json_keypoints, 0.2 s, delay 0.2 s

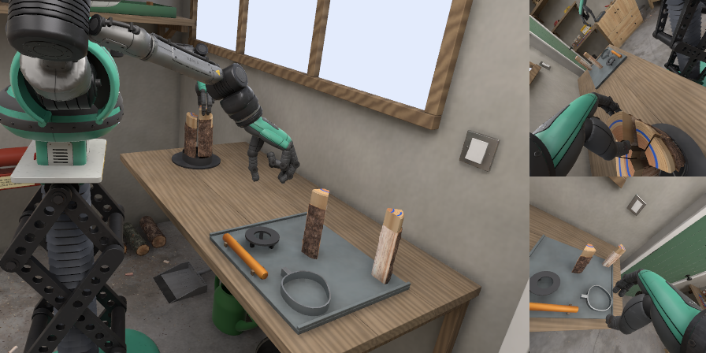R 415 -324 297, 1 -2 -100, 99 -11 1, 42, tips 15 18 125, 24 75 126, 7 75 125, -10 40 66, -21 39 60. L 400 473 231, 4 0 -100, -14 99 0, 50, tips 15 -14 124, 24 -79 125, 7 -80 125, -10 -42 56, -22 -42 51. Base. Camera 131 -1126 643, 30 88 -38, 95 -28 11
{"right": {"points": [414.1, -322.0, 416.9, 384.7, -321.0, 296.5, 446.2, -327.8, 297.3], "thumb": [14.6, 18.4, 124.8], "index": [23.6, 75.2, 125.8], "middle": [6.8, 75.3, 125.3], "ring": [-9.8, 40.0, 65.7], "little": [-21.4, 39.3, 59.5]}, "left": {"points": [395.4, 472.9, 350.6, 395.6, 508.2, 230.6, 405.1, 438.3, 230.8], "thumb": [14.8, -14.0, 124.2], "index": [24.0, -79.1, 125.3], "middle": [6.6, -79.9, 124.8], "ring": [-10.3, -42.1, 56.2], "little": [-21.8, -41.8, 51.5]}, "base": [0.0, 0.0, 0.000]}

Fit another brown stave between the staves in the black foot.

{"right": {"points": [414.0, -322.0, 417.0, 384.6, -321.1, 296.6, 446.0, -327.8, 297.4], "thumb": [14.7, 18.5, 124.8], "index": [23.6, 75.3, 125.8], "middle": [6.8, 75.2, 125.2], "ring": [-9.8, 40.0, 65.3], "little": [-20.9, 39.3, 59.0]}, "left": {"points": [393.2, 482.5, 348.4, 394.4, 510.5, 228.4, 402.0, 455.2, 228.6], "thumb": [15.9, -33.4, 121.1], "index": [22.8, -68.6, 123.6], "middle": [6.4, -69.5, 122.8], "ring": [-10.1, -41.9, 56.4], "little": [-21.4, -41.8, 51.4]}}
